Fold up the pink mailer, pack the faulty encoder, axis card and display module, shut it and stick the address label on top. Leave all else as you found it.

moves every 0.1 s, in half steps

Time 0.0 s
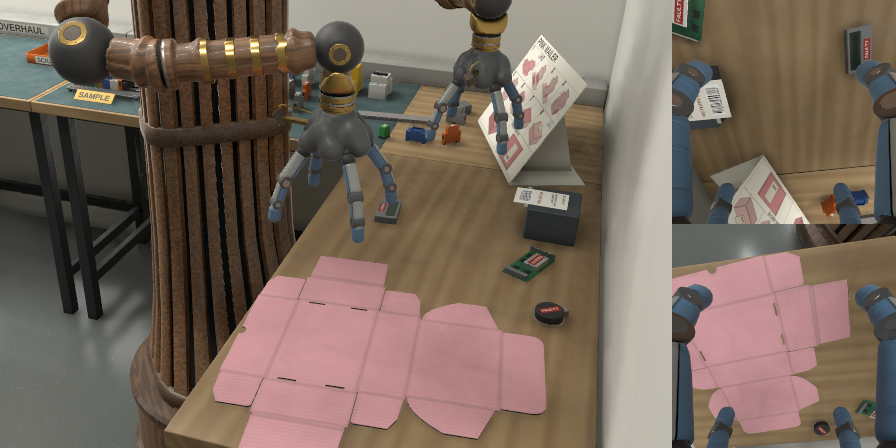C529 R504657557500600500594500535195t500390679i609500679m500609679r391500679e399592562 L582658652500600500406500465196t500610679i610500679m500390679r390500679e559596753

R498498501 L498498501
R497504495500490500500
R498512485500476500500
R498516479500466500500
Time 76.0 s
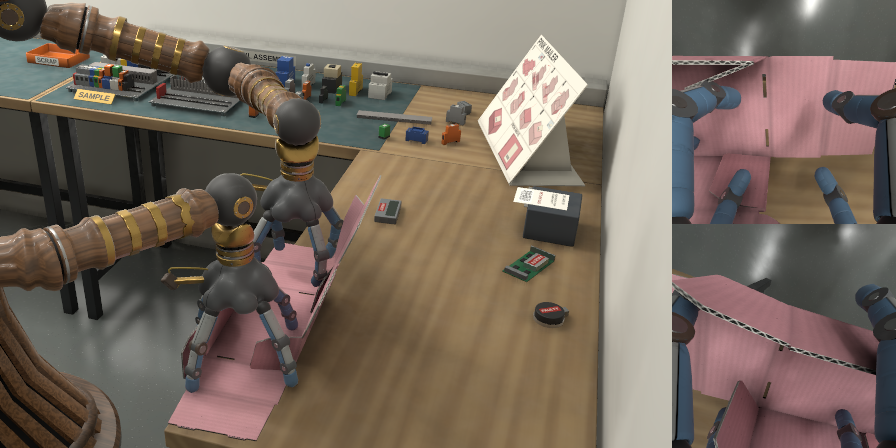C529 R467706513505600495567500574195t500388678i610500679m500613678r390500679e375633462 L486695570500600500448500585126t500570679i575500679m500425679r430500679e444633665

Rt500515505m500478507r502500501 Li502501500m500498500
Rm500477507 Lt500503500i504501500m500497500r497500500
Li503501500r497500500
Rt500516504m500476507 L499500498t500505500i506501500m500494500r495500500
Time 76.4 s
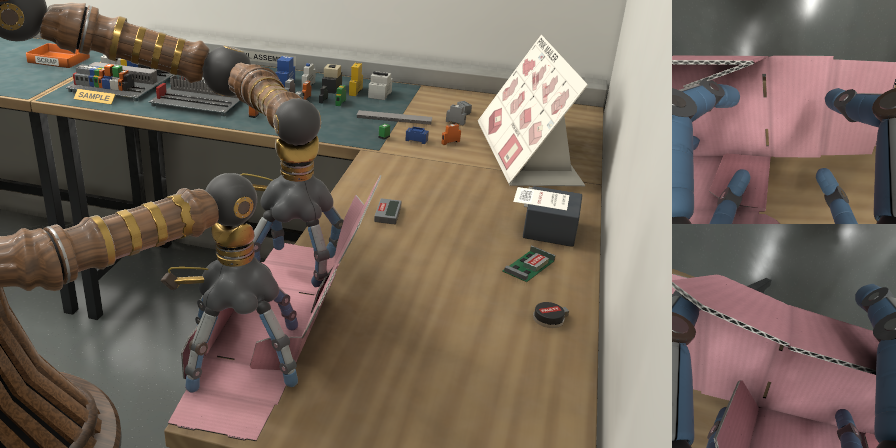C529 R467706513505600495567500574195t500389679i610500679m500613678r390500679e375633462 L486695570500600500448500585129t500573679i577500679m500424679r427500679e444633665

Rm499475507 Lr496500500
Lm499495500
Rt500516504m499474507 Li502500499
Lt500503500i504500499m499494499r496500500
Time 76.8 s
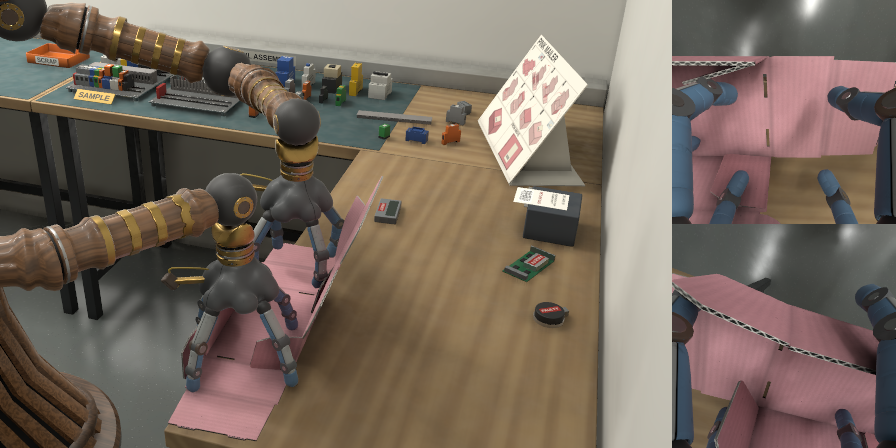C529 R467706513505600495567500574195t500389678i610500679m500613678r390500679e375633462 L486695570500600500448500585135t500576679i580500679m500422679r424500679e444633665

Rt500516505m500473508 Lt500503500
Rm500473508r501501500 Lr497500500
Rt500517505i499501500m500472508 Li502500500
Lt500503500i504500500m499494500r497500500
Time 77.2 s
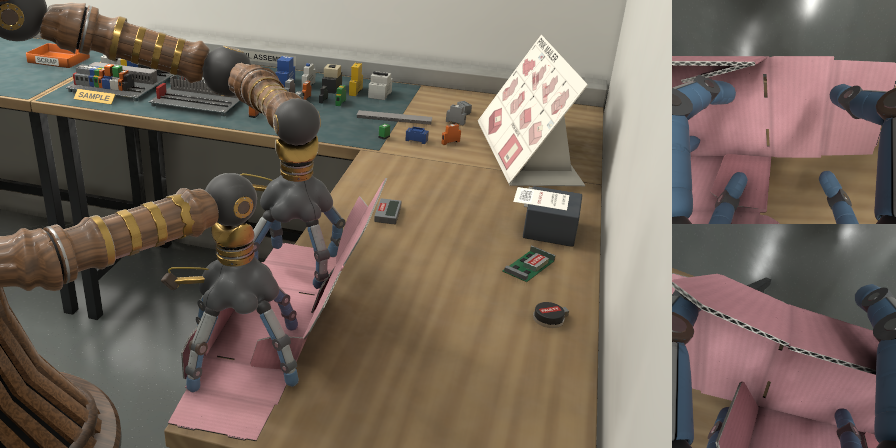C529 R467706513505600495567500574195t500389678i609500679m500612678r391501679e375633462 L486695570500600500448500585141t500579679i582500678m500418678r421500679e444633665

hold
Rm499471508 Li503499500
hold
Rm499470508r501499501 Lt500503500i504500500m499495499r497500500
hold
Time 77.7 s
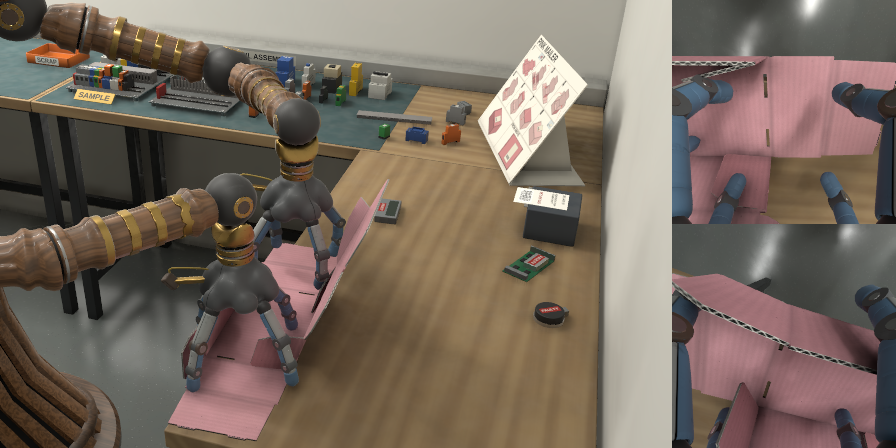C529 R467706513505600495567500574195t500389678i609500679m500612678r390501679e375633462 L486695570500600500448500585147t500582679i585499679m500415679r418500679e444633665

Rt500518505i500501500m499469508 Lt500503500r497500500
hold
Rm499468508r502500501 Lt500503500i504501500m500493500r496500500
Lt500503500
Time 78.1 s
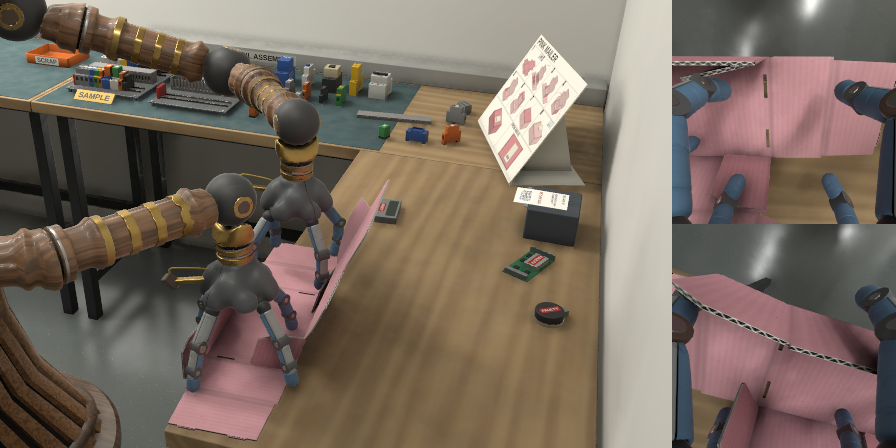C529 R467706513505600495567500574195t500389678i609500679m500612678r390500679e375633462 L486695570500600500448500585151t500585679i587500679m500414679r416500679e444633665

Rm500467508 Li504501500
Lm499493500r499500500
Ri501500500m500466508r502500500 Lt500503500i505501500m499491499r497500500
Rt500519505 L502502501m499490499
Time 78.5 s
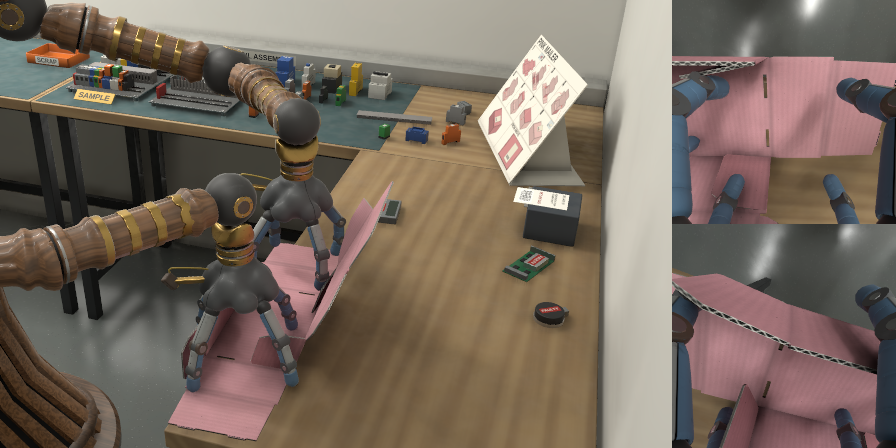C529 R467706513505600495567500574195t500389678i610500679m500611678r390500679e375633461 L486695570500600500448500585157t500588679i590500679m500412679r412500679e444633665

Rt500519506
Rm499466508
Lt500503500i503500500m499493499r497500500
Ri498501501 L500500500
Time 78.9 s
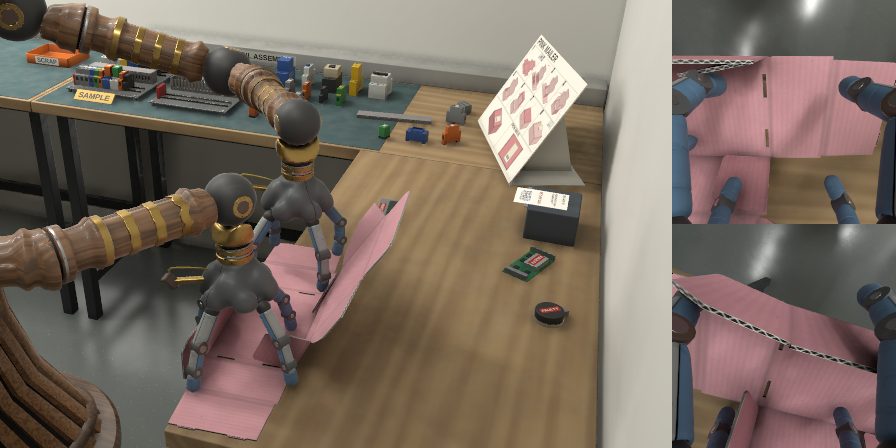C529 R467705513506600495567500574195t500390679i611500678m500609679r391500679e375633461 L487695570500600500448500585165t500590679i593500679m500406679r410500679e444633665

Rt500519505
Li501500499m499496499
Rm500469507r500500501 Lt500503500i504500499m499494499r496500500
L502500501
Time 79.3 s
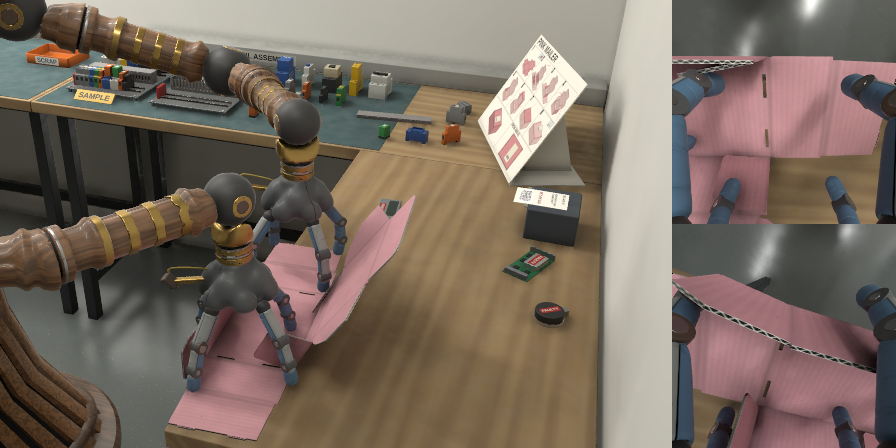C529 R467705513506600495567500574195t500390679i610501679m499608679r391500679e375633461 L487695571500600500448500585170t500593679i595500679m500404679r407500679e444633665

Rt500519505r500500501
Ri499500500m501470507 Lm500496499
Li501500500m500497499
Rm501471507 Lm500498499
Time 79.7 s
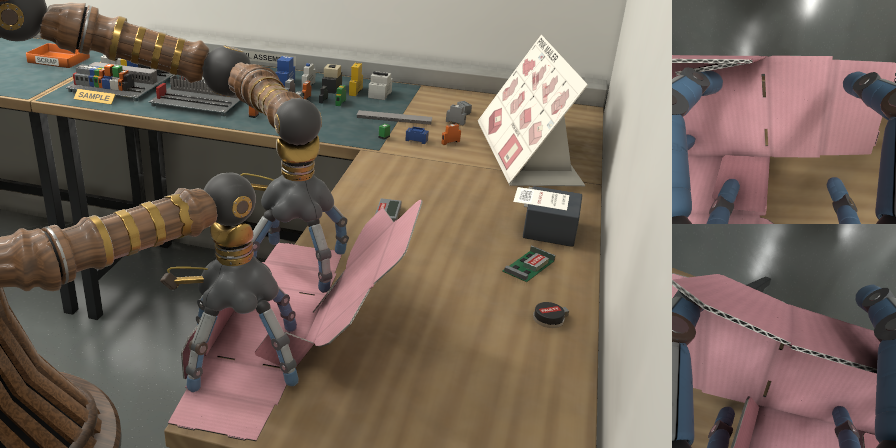C529 R467705513506600495567500574195t500390679i609500679m500608680r390500679e375633461 L487695571500600500448500585175t500595679i598500679m500401678r405500679e444633665

Ri499499500r500500499 L498486501t500503500i504501500m499495499r497500500
Rt500519504 L495462505
Rm501472506 L490444506t500506500i507501500m499493500r494500500
L486438506i507501499m500494500
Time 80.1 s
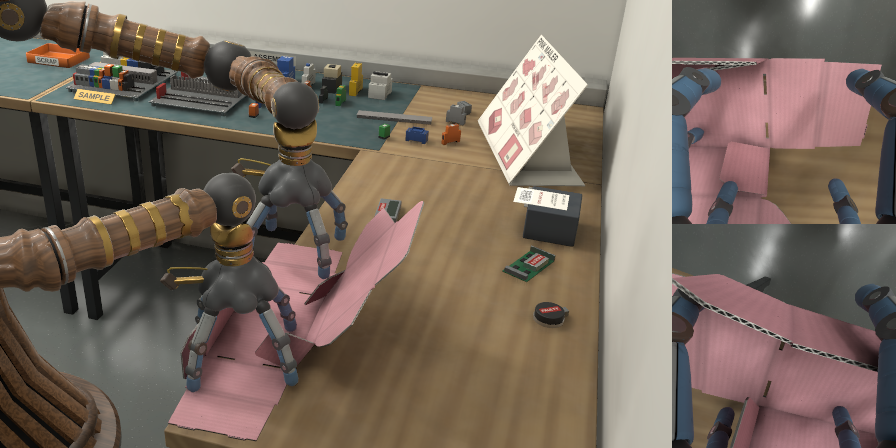C529 R467705513506600495567499574195t500390678i609499679m500608679r390500678e374633461 L485686572500600500448500585185t500600679i601500679m499395678r400500679e445630667

L477450502t500505500i508501499m500494500r495500500e507474504
Rm501473507 L468472495t500503500i503500500m501500501r497500500
Rt500519505i499501501 L459488491t500504500i502500500m501501501r496500500e502492499
Rr501500501 L454494487t500504500m501501501r496500500e504482499
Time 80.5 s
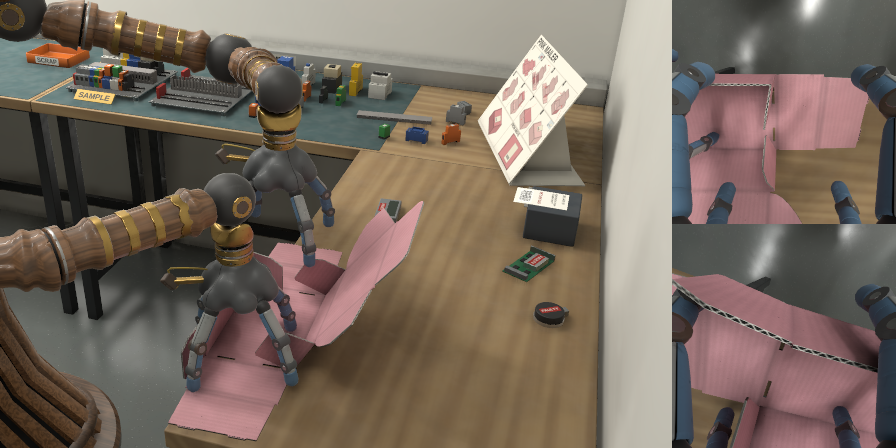C529 R467705513506600495567499574195t500390678i610500679m500608680r390500678e374633461 L478680570500600500448500585193t500605679i607500678m500393679r395500679e446627668

Rm501474506 L453494489t500504500i502500500m500498500r496500500e506476502
Ri499500501e515500514 L451496489t500504500i503500500m500497500r496500500e504488499
L463498492t500502500r498500500
hold
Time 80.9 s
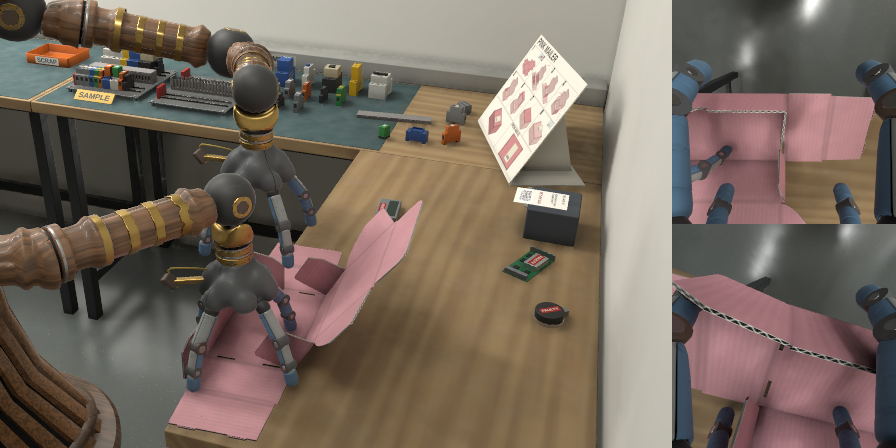C529 R467705513506600495567500574195t500390678i610500679m500608679r390500679e375632461 L469679568500600500448500585196t500610679i610500678m500390678r390500679e446624669

Rt500519506i499500500m501475506 L498500499
L500500500
hold
Rm501476506 L500520500
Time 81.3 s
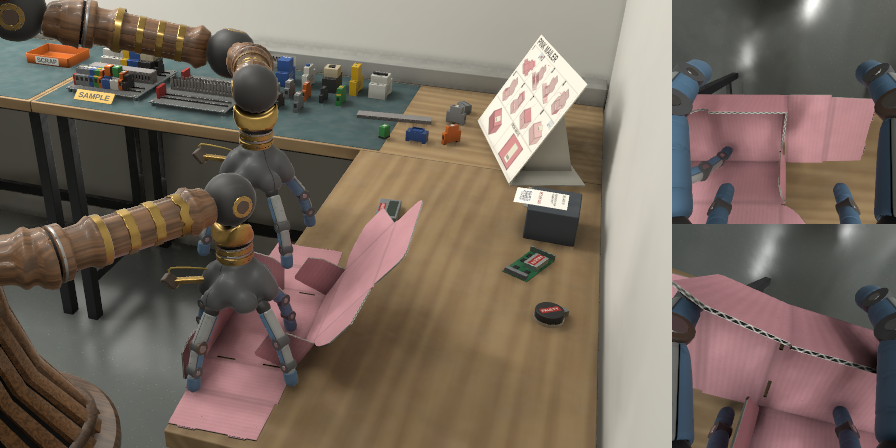C529 R467705513506600495567500574195t500390679i609500679m500608679r390500679e375632461 L469679568500600500448500585196t500610679i610500678m500390679r390500679e446624669

Rt500518505 L502558501
L504584501
Rm501477506 L502590501e487544501
Rt500517505 L500576500e490532499
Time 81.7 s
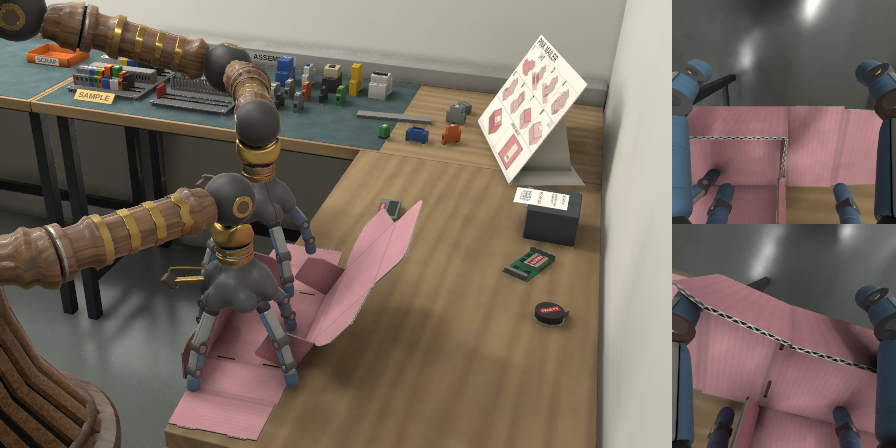C529 R467705513506600495567500574195t500390679i609500679m500608679r390500679e375632461 L469695568499600500448500585196t500610679i610500678m500390679r390500679e444632669

Ri500499500 L500554500
L500538500
Rm500478506 L499532502
Rt500516505 L506522500
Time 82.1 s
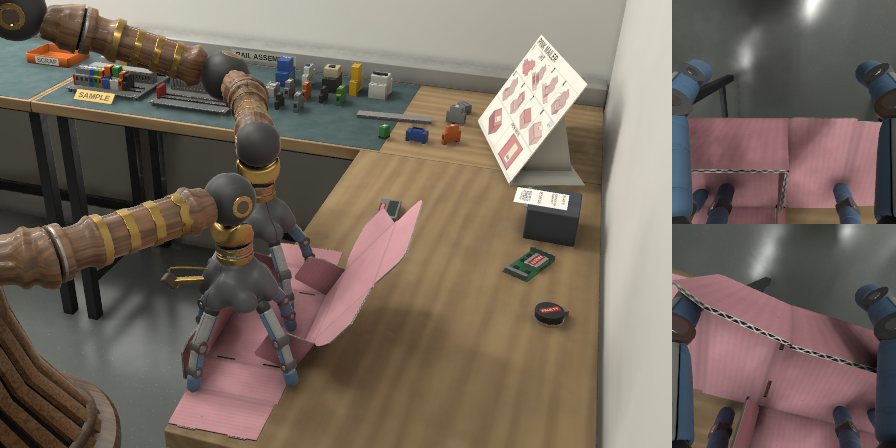C529 R467705513506600495567500574195t500390679i610499679m500608679r390500679e375632461 L469705568500600500448500585196t500610679i610500678m500390679r390500679e443637669

L516512494
R496522501i500501500m500479506 L521510493
R496506501t500515504r500501499 L518520497
R494490490498494506500 L511524499
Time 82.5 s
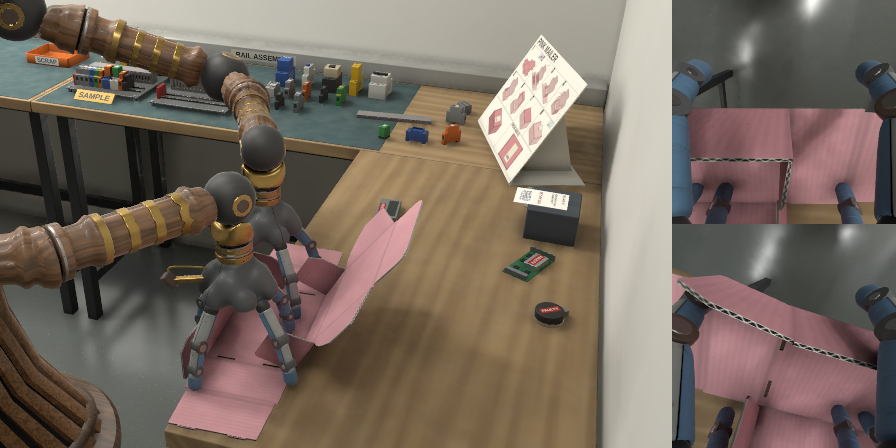C529 R466704513505600495566500575183t500399682i610500679m499602682r391500679e375632461 L473706567502600499448502585196t500610679i610500678m502390678r390503678e443637667

R490482470503484505500t500510502m502482504 Lm497500500r501496500
R483478448507474504500t500495498m501492501 L503520503
R480476438511468505500t500488496m500512496 Lm496501501r501495500
R479478434513468506500t500487496m499519495e464486467 Lr502495501
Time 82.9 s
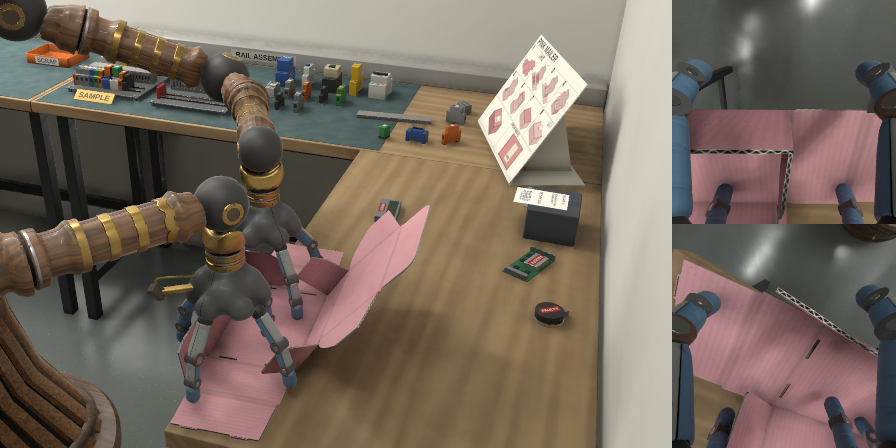C529 R463700502502600502550497586179t500396681i610500679m500595683r391501678e369630455 L473707567504600499448503585196t500610679i610500678m501389678r389502678e442638668

R479482434513468504500m499518495r500499501e465488469 Li499499501r502495502
R480480436513468504500m500511497e468492474 Lm496502502r503495502
R484480439515468504500e476490481 Lm497503502r503495502
R498480448518474501500e484496489 Lr504495502
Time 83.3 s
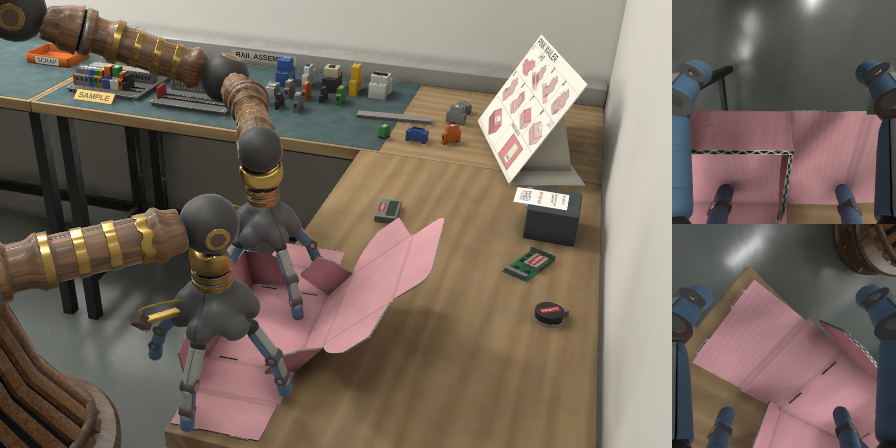C529 R459696488498599514528487595195t500390679i610500679m500609679r390500679e361627449 L473707567504600499448503585196t500610679i610500679m500388679r388501678e442638668

R515480461524486494500 Lm497504501r505495502
R532480476530496490500
R542478483530500488500 Lm497505501r506494502
R547478486532502488500 Lm497505502r506494503
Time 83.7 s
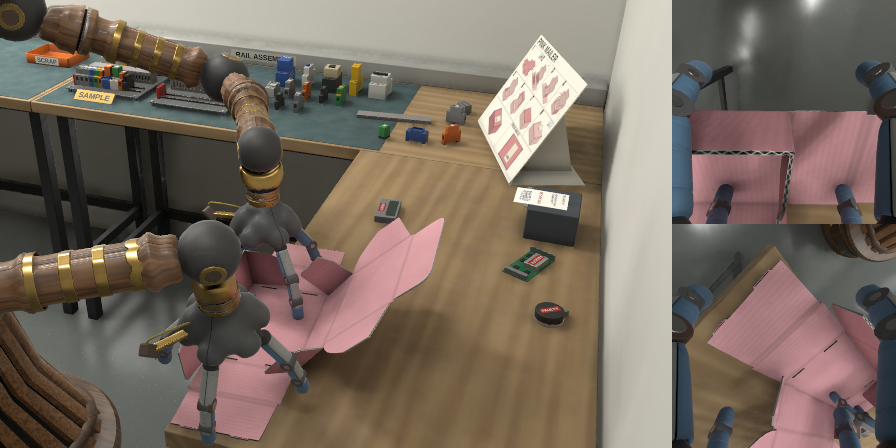C529 R467691483504593536522464591195t500390679i610500679m500609679r390500679e360630449 L473707567504600499448503585196t500610679i610500679m500388678r388501678e442638668

R549480489532502488500
R551480489533502486500 Lm497506502r507494503
R551480489533504486500e528510525 Lm496506502
R548480491533504486500e539502525 Lr508493502
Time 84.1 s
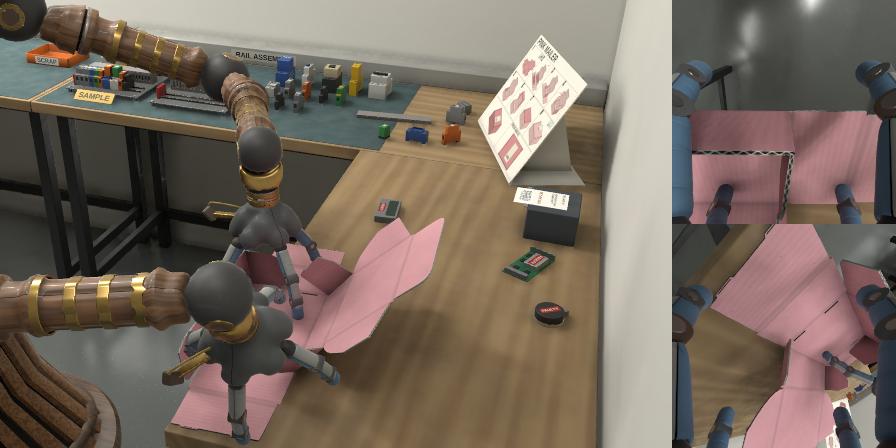C529 R478686481512580559519440578195t500390679i610500679m500609679r390500679e365634453 L473707567504600499448503585196t500610679i610500679m500389678r388501678e442638668

R547480494532502488500 Li499500500m496507503
R542488522527500491500 Lr508493503
R532498563516498494500 Lr509493503
R515504579507496498500 Lm496508503
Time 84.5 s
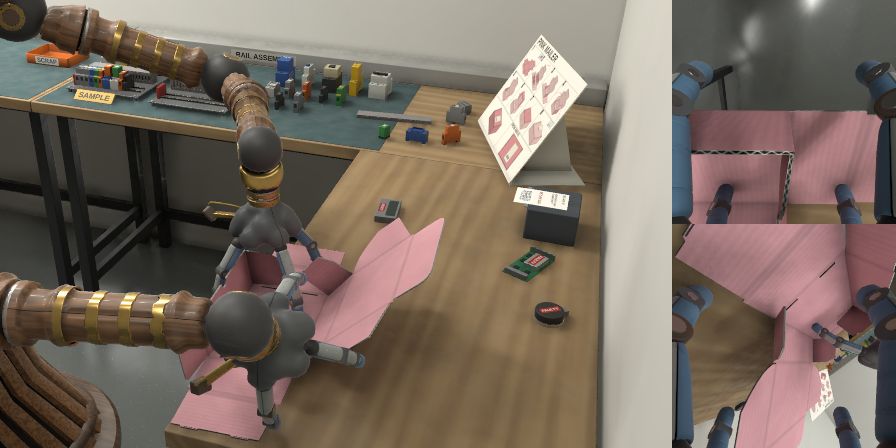C529 R486684490515568572515426566195t500390679i610500679m500609679r390500679e373635461 L473707567504600499448503585196t500610679i609500679m501389678r388501678e442638668

R495502571501494498500 Lr510493503
R477500554499492498500e485518496
R463500542498490499500r500501500e480514490
R459500536498490501500e480512490 Lm495509503r510493504
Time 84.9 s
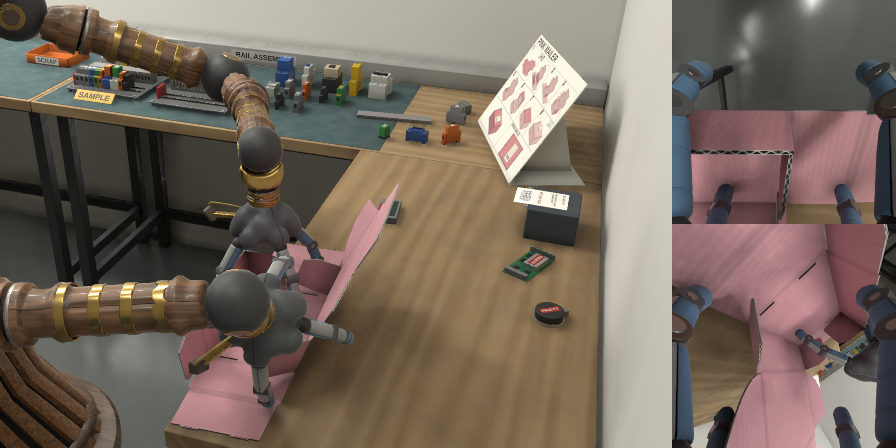C529 R481684500512568572510427568195t500390679i610500679m500609679r390499679e369640460 L473707567504600499448503585196t500610679i609500679m501389678r389500678e442638668

R457502534498490501500e480514490 Li501500500
R460502532498490501500t500503501i497500501m500497501r503500501 Lr511493504
R465500530498488501500t500506502i491500503m500492503r509500503 Lm495509504
R469500529498488501500t500510503i486500504m500487504r514500504 Li499500500m495510504r512493504
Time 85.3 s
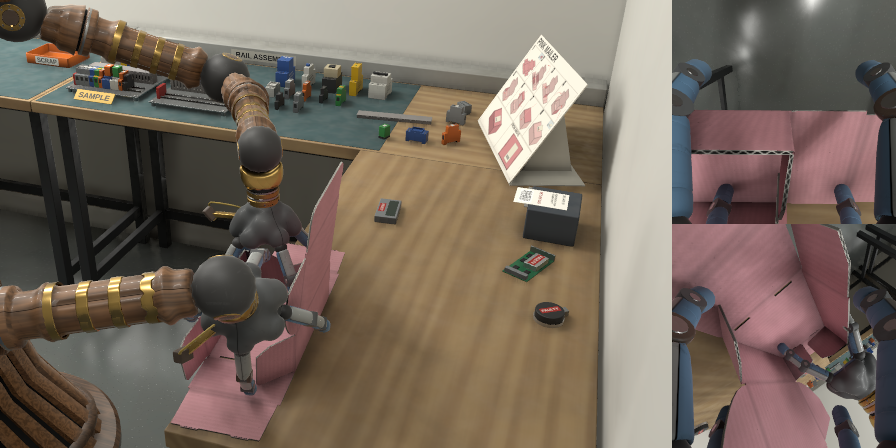C529 R472684507506570571506429570191t500394680i605500680m500605681r395500681e364643457 L473707567505600499448503585196t500610679i611500679m500389679r389500678e442638668

R472502527498488501500t500505501i493500502m500493502r507500502
R477504523498488501500 Lr512493504
R486510521496490501500i501500500r499500500
R493514517 Lm495510503r513494504
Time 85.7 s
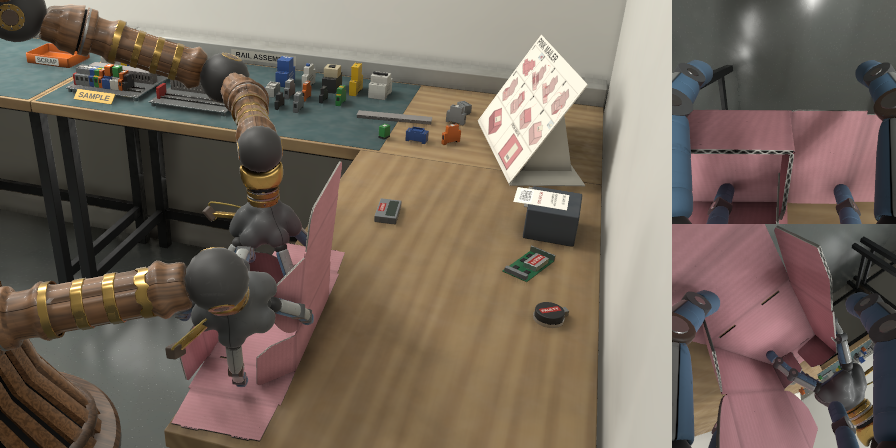C529 R468684509504571570501430571182t500398681i600500682m500600682r399499682e362645456 L474707567505600499448504585196t500610679i609500679m500390679r389499678e442638668

R498518514493494502500t500501500i499500500m500499500r502500500
R501522513493494504500t500502500i497500500m500497500r504501500
R501526513494496507500t500503500i496500500m500496500r506500501e522490510
R503528513495496509500t500503501i496500501m500496501r508500502 Li500499500m496511503r514494504
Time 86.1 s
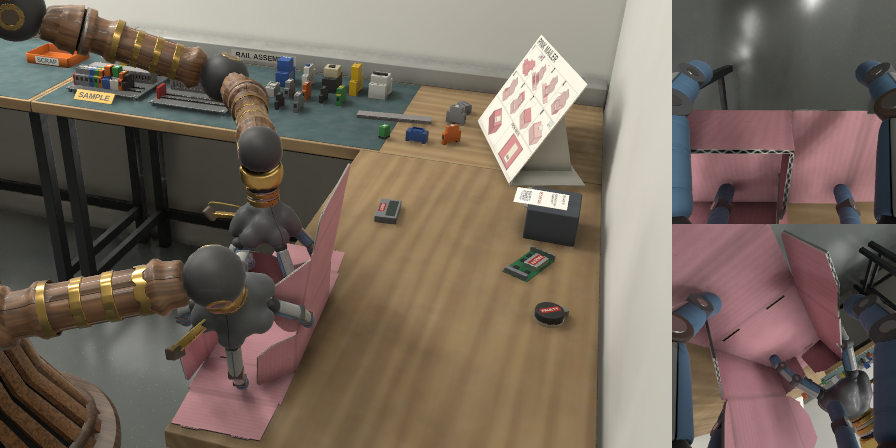C529 R468687510505574567501432574176t500401681i596500682m500596682r398500681e361645456 L474707567505600499448504585196t500610679i610500679m500390679r389499678e442638668

R503524513495494509500t500503501i496500501m500496501r509500502
R503520511494494507500t500503501i495500501m500495501r510501502
R503520511t500503501i494500501m500494501r511501503 Lr514495504
R505522512496496505500t500502500i493499501m500494501r511501503 Li500500501m495511504
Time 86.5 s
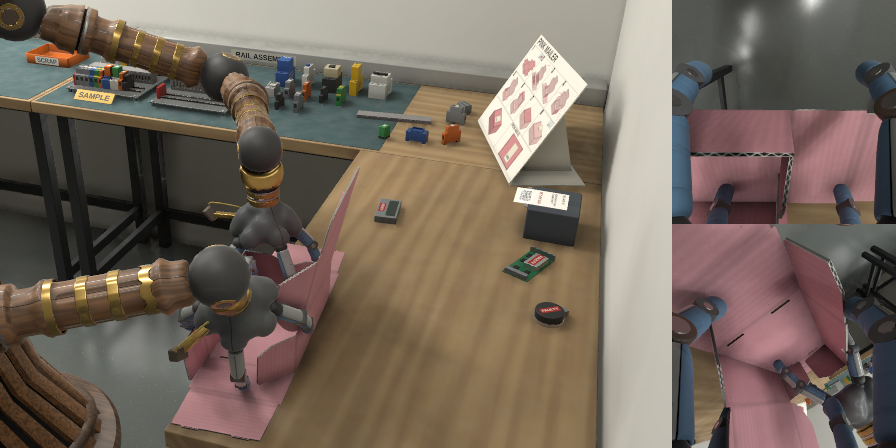C529 R469689509504576565501435576165t500407682i594501683m500591683r403500682e362644456 L474707567505600499448503585196t500610679i610500679m500390678r390499678e442638668

R507526512496494505500t500502500i492499501m500494501r511500503
R504526514t500501500i492499501m500495501r512500502 Lr514495505
Rt500499500i492499501m500495500r512500502 Lr514496505
Rt500499500i491499501m500494500r513500502 Li500500499
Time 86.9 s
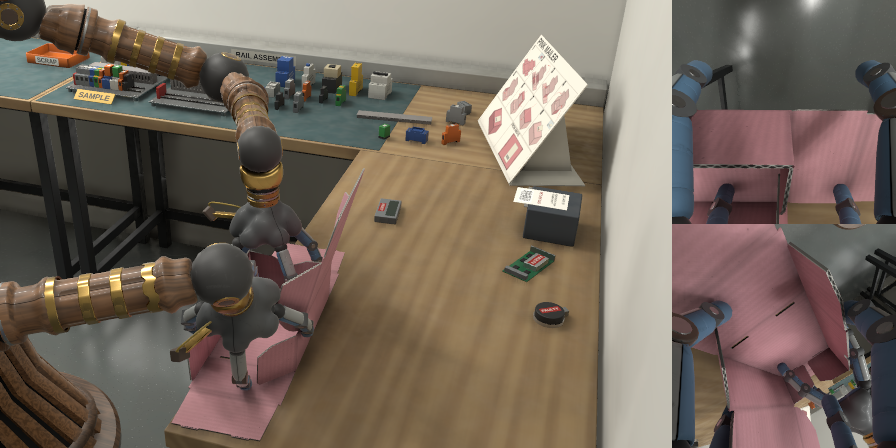C529 R469690509504578563502437578153t500412683i588501683m500585684r406500683e363644457 L474707567505600499448504585196t500610679i610500679m500390679r390499679e442638668

R502518515503494505500t500499501i491499502m500494501r514500503
Rt500500501i491499502m500495501r515499503 Lm496511504
Rt500501500i491499501m500495501r516499502
Rt500501500i490499501m500494501r516499502
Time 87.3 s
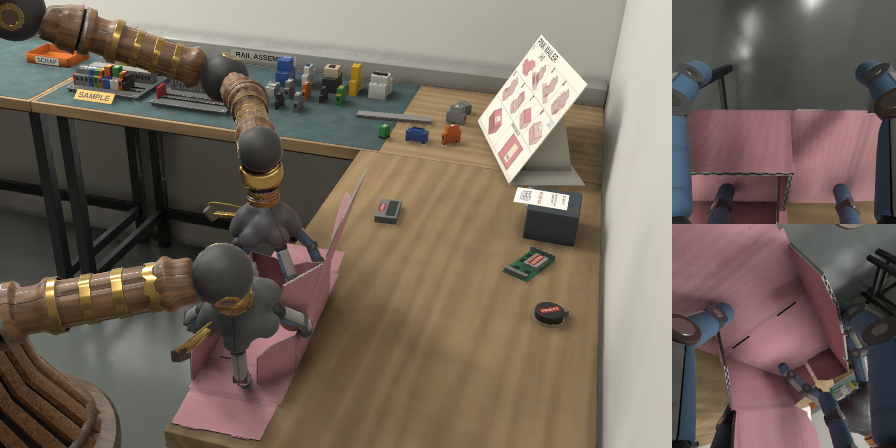C529 R470691509505578563502437578144t500415683i584501684m500579685r410501683e363644457 L474707567505600499448504585196t500610679i610500678m500390679r390499679e442638668

Rt500502500i489499501m500494500r517499502 Lr514496505
R498516516503494505500i488499501m500494500r518499502 Lm496511504
R498516516501494502500t500502501i486499501m500494500r519499502 Lr515497505
R496516515500494500500t500503500i485499500m500495500r520500501 L496506505t500495500i494500500m499508501r509500501
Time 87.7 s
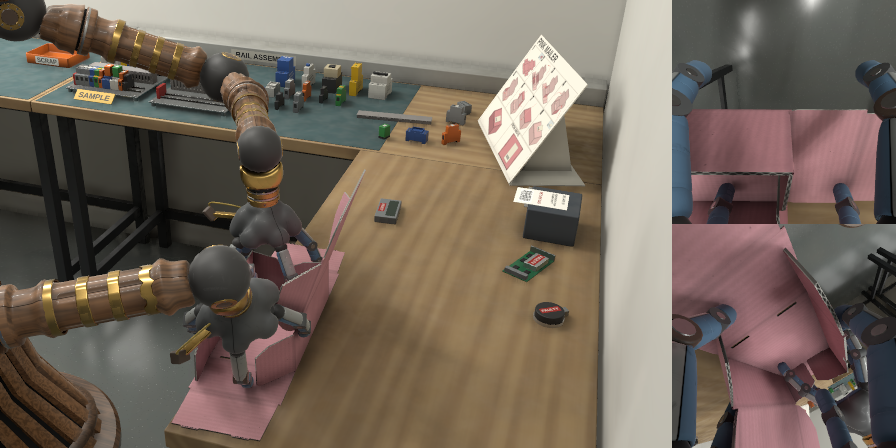C529 R469691509506577563500437577134t500418684i582501684m500572685r413500684e362645457 L474707567505600499448504585196t500609679i610500678m500390679r390499679e442638668

R496516515t500503500i485499500m500495500r520500501 L495486505m500506500r506500500e508484488
R496514515499494502500i485499501m500496500r521500501 L488464505t500490500i490500500m501510499r510501499
L482444505t500490500i488500500m501510499r510501499
L482432505t500491500i488500500m501510499r510501499
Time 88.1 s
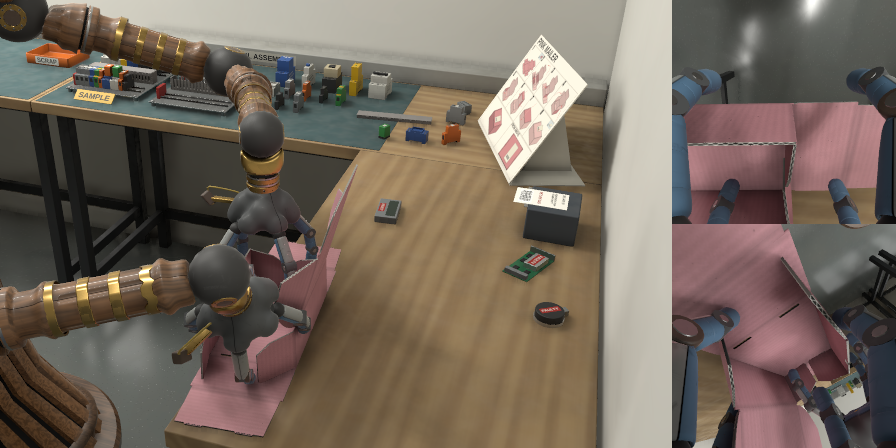C529 R469692511506577563498437577126t500422684i581503684m500568685r413502684e361646456 L471698568501600500448501585175t500597679i597500679m500403679r403500679e444634669

L490430506t500494500i488500500m500512500r511500500
Rt500496500i490497501m500504500r516498501 L497434503t500495500i488500500m500512500r512500500
Rt500488499i501497500m500515499r505498501 L501440504t500494500i487500500m500513500r512500500e510464494
Rt500484498i508497499m500522498r498498500 L500452508501502498500t500493500i488500500m500512500r512500500
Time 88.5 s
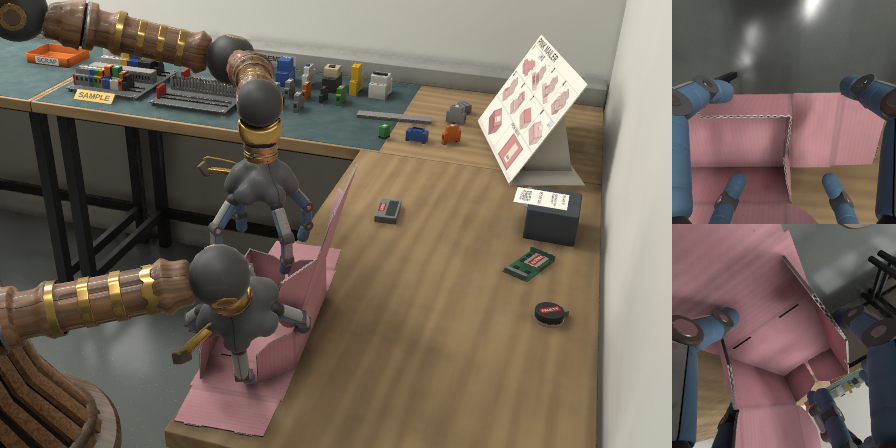C529 R469692511506577563498437577134t500421684i582503684m500575685r412502684e361646457 L471684568500600500448500585153t500590679i582500679m500417679r417500679e446627669

Rt500491499i497497500m500507499r509498501 L503468518502504494500t500492500i488500500m500512500r512500500
Rt500499500i484498501m500489500r521499501 L506484522500504492500t500491500i488500500m500512500r512500500
Ri480498501m500483501 L508492523499504489500t500491500i488500500m500512500r512500500
Rt500512496i472499495m500475495r534499496 L508494523499506489500t500491500i488500500m500512500r512500500
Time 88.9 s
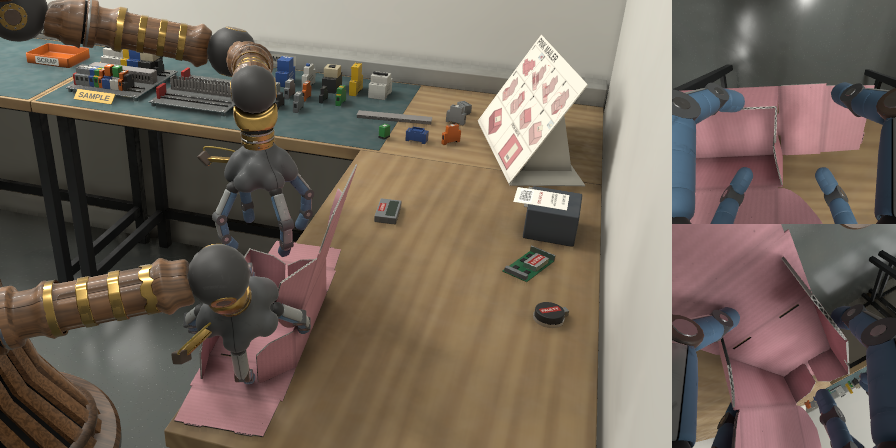C529 R469692511506577563497437578129t500422684i581502685m500570685r412502684e361646456 L473681573507600500451504587129t500579679i568500679m500431679r431500679e446624673

Ri474498495 L508496525501506490500t500490500i488500500m500512500r512500500
Rm500489495 L510496525501504490500t500490500i488500500m500512500r512500500
Rt500481498i512498496m500531498r498497496 L510494525499504487500t500489500i495500500m500505500r505500500
Rt500478499i516499495m500534499r496497496 L508494525499506487500t500488500i495500500m500505500r505500500
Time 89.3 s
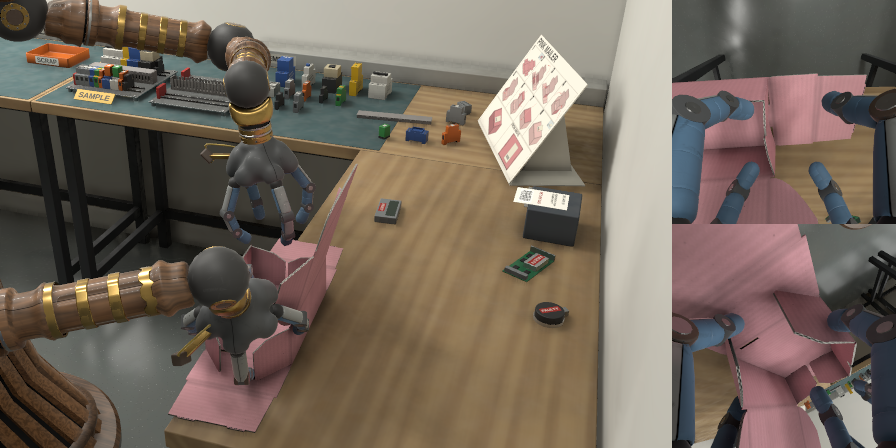C529 R469693511506577563497437577126t500424680i579500681m500569681r418501680e361646457 L475680578516599499455508589105t500567679i557500679m500442679r442500679e445623679

Rt500481499i520499495r490497496 L503498518t500488500r503500500
Rt500486499i513500496r492499497 Lt500499500i496500500m500504500r504500500
Rt500486498r495500498 L498500499t500494498i487500497m500513497r513500497
R498500499500500500500t500484499i502500500 L498500499t500496500i500501500m500501500r501500500
